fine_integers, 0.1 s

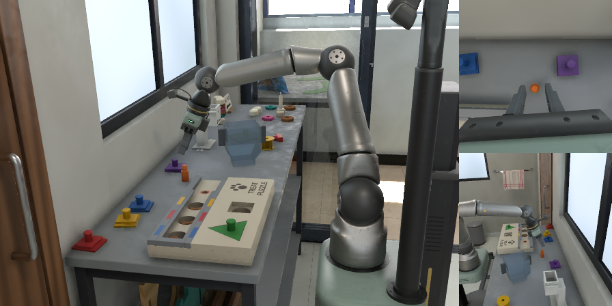R 556 -155 106, 38 4 -92, 9 -100 -1, 34. Camera 107 1162 569, 21 -92 -33, -98 -21 -3
55590,-15455,10605,-30533,-1422,-6038,3379

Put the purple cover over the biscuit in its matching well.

58325,-19919,9666,-30739,-291,-6064,3379
